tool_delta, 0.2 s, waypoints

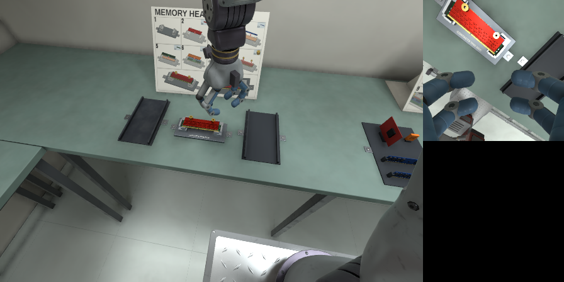R 29 389 402, 0 100 0, 86 0 52, 40, tips 19 -28 130, 18 28 131, -18 28 131, -18 -28 131. Camera 546, 0 81 59, 100 0 0

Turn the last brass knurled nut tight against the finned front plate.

done
